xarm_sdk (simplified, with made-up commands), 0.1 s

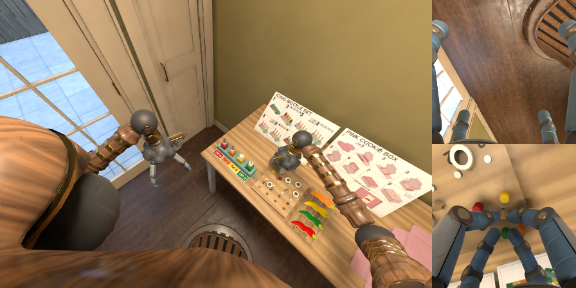R 610 -227 75, 0 0 -100, 99 -15 0, 23, tips 0 -22 179, 22 0 179, 0 21 179, -21 0 179. L 365 340 268, 0 0 -100, 0 -100 0, 195, tips 0 110 179, 110 0 179, 0 -110 179, -110 0 179. Base. Camera 103 21 936, 53 16 -83, 29 -96 0
right.set_servo_cartesian([610.1, -227.1, 74.9, 180.0, -0.3, 81.3])
right.set_gripper_position(102)
right.move_thumb(0.0, -21.6, 178.7)
right.move_index(21.8, -0.1, 179.4)
right.move_middle(-0.4, 21.5, 178.7)
right.move_ring(-21.5, 0.0, 178.8)
left.set_servo_cartesian([364.8, 339.6, 268.4, 179.9, 0.3, 0.0])
left.set_gripper_position(850)
left.move_thumb(0.0, 109.8, 178.8)
left.move_index(109.8, 0.0, 178.8)
left.move_middle(0.0, -109.8, 178.8)
left.move_ring(-109.8, 0.0, 178.8)
base.move(0.0, 0.0, 0.0)

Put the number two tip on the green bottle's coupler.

right.set_servo_cartesian([609.7, -228.6, 68.1, 179.9, 0.0, 81.4])
right.set_gripper_position(101)
right.move_thumb(0.0, -21.7, 178.7)
right.move_index(21.2, -0.1, 179.4)
right.move_middle(-0.3, 21.3, 178.7)
right.move_ring(-21.6, 0.0, 178.8)
left.set_servo_cartesian([364.9, 339.7, 268.4, 179.9, 0.2, 0.0])
base.move(-0.1, 0.0, 0.0)
